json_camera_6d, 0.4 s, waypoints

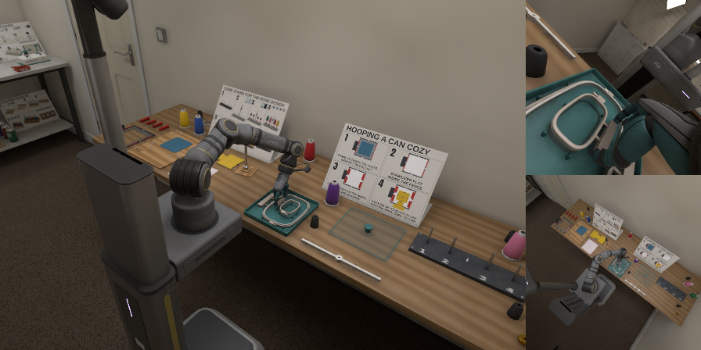R 71 104 1465, 3 85 52, -61 43 -67, 28, tips 11 10 104, 12 68 105, 4 34 54. Base. Camera 1706, 2 -84 -55
{"arm": {"position": [0.071, 0.104, 1.465], "rotation": [0.791, 0.304, -0.531, -0.612, 0.429, -0.665], "gripper": 0.028, "thumb": [0.011, 0.010, 0.104], "index": [0.012, 0.068, 0.105], "middle": [0.004, 0.034, 0.054]}, "base": [0.000, 0.000, 0.000]}

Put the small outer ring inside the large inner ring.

{"arm": {"position": [0.071, 0.118, 1.474], "rotation": [0.791, 0.303, -0.532, -0.612, 0.430, -0.664], "gripper": 0.013, "thumb": [0.013, 0.038, 0.098], "index": [0.015, 0.040, 0.098], "middle": [0.004, 0.034, 0.054]}, "base": [0.000, 0.000, 0.000]}
